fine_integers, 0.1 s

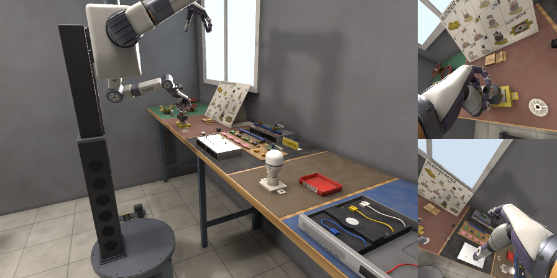R 449 47 1373, 0 0 -100, 100 0 0, 96, tips 15 -12 123, 21 106 124, 4 106 125, -13 107 122, -28 104 102. L 432 304 912, 0 1 -100, -92 -39 -1, 4, tips 9 -33 107, 27 -60 109, 6 -44 70, -10 -41 62, -21 -41 55. Camera -47 -1209 1237, 38 87 -31, 91 -40 -3
44882,4675,137279,-22215,-22201,-16,9600,1492,-1201,12307,2112,10563,12425,394,10631,12533,-1256,10666,12163,-2814,10435,10223,43214,30387,91188,-26108,17253,103,423,871,-3281,10673,2657,-5961,10906,633,-4448,6996,-1012,-4107,6179,-2147,-4093,5545

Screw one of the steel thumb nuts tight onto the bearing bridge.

44889,4730,137276,-22219,-22200,-14,9600,1492,-1200,12307,2113,10562,12425,393,10631,12533,-1256,10666,12164,-2814,10435,10224,43206,30480,91115,-26120,17264,130,172,634,-3328,10673,2947,-5918,10906,631,-4448,7007,-1027,-4103,6111,-2106,-4098,5548
